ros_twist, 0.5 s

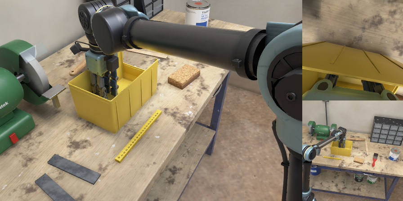R 877 278 30, 4 4 -100, 70 -72 0, 37. Camera 201 296 552, 74 -18 -64, -24 -97 -1

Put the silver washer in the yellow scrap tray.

twist: {linear: {x: -0.001, y: -0.001, z: -0.001}, angular: {x: -0.01, y: -0.02, z: 0.00}}
gripper: {position: 0.020}
